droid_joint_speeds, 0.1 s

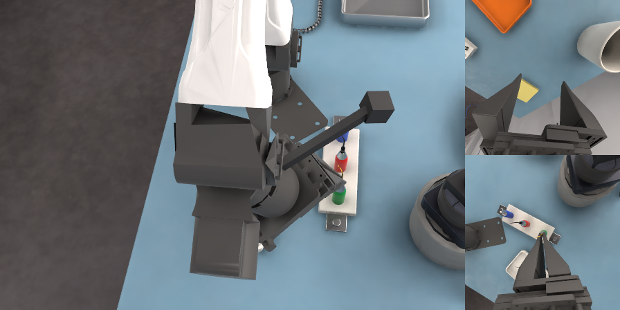R joints 51 6 124 68 67 49, 96 -101 907, -49 2 -87, 4 100 0, 4. L joints 1 26 75 80 91 1, 397 296 959, -3 2 -100, 0 100 2, 75. Camera 334 140 1470, -24 -50 -83, -85 52 -7

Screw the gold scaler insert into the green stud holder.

[-0.45, -0.95, 0.88, -0.54, -0.32, 1.36, 1.00, 0.00, 0.00, 0.00, 0.00, 0.00, 0.00, 0.00]
